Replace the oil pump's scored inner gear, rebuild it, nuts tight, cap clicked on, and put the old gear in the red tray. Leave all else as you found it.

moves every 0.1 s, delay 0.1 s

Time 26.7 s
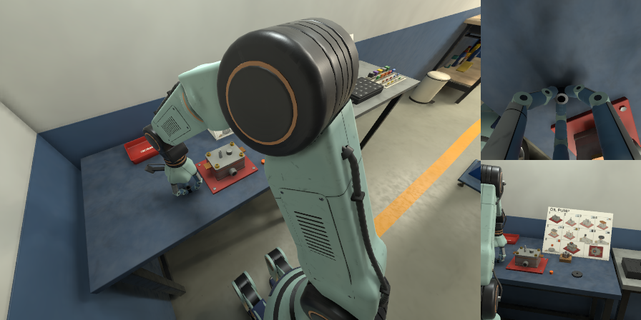C550 R455633333500600500544500590015t500486647i514508647m486509646e512521291

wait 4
Rt500504498i495497498m504498498
R500500500t500501500i499500500m501500500
Rt500498500i502501500m498501500
Rt500496500i504502500m497502500
Rt500489499i508505499m492505499
Rt500491499i506504499m493504500
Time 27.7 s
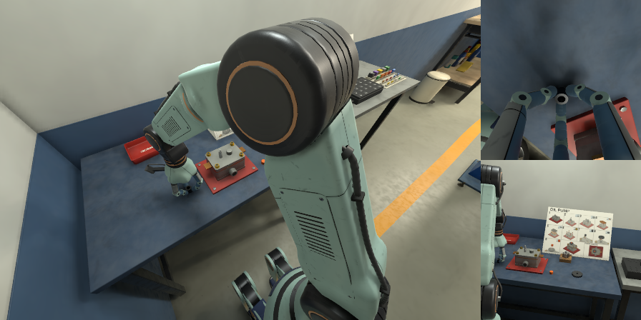C550 R455633333500600500543500590019t500484647i516509648m484509647e512521291

Rm497502500
Rt500499500i501501500
R500498500m501499500
R500496500t500501500i499500500
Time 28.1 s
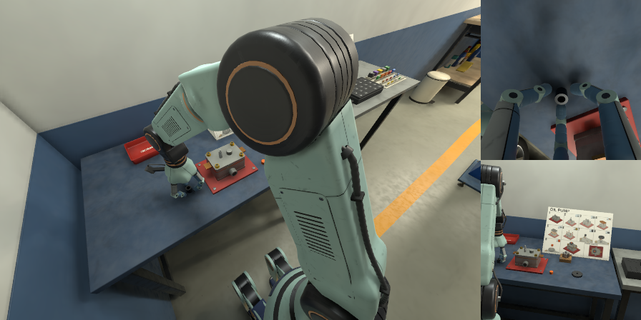C550 R455633333500600500544500590035t500475646i522513647m478513646e512521291

R500491500
R500486500
R502482503500505500500
R506478507499513500500
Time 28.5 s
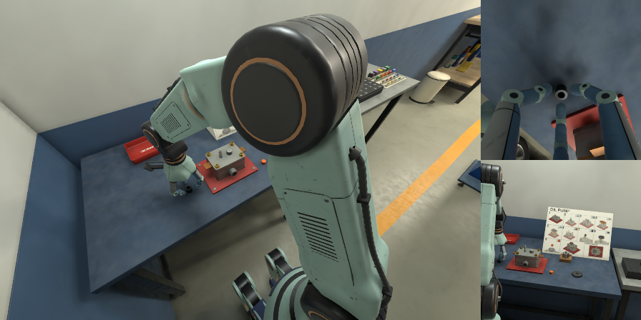C550 R455629333500600500544500590033t500475646i521513647m479512646e513520290

R511471512499521500500
R515463517500526500500
R520460521500528500500
R523462524500528500500
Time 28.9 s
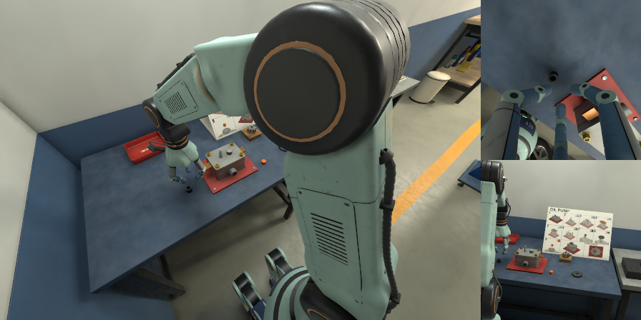C550 R460616338500600500567500574033t500475646i521513647m479512646e519516287

R526466528500529499500
R530474532500529499500
R533483535500529499500
R535491536500528499500
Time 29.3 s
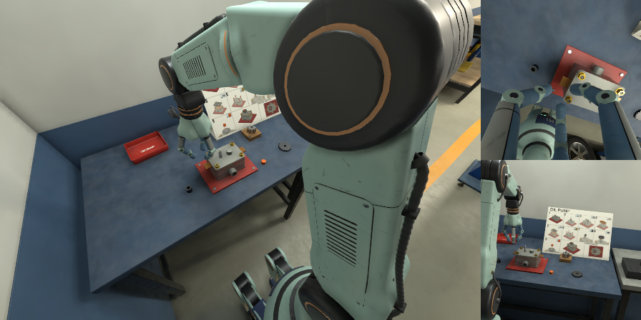C550 R471602350499600500592500538033t500476646i521513647m479512646e525514287

R535500536500528500500
R535508536500529500500
R530514531500529499500
R521517522500529499500
